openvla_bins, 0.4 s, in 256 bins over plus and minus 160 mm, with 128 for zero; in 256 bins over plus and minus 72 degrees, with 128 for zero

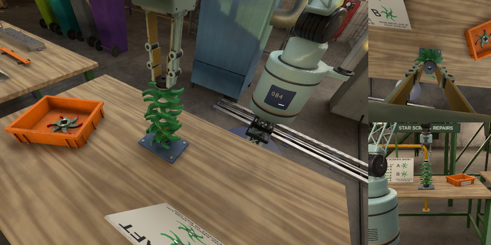R -58 -136 487, -8 73 68, -82 -44 38, 42. Base. Camera 1320, 8 -73 -68

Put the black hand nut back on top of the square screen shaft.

128 128 128 128 128 128 91 128 128 128
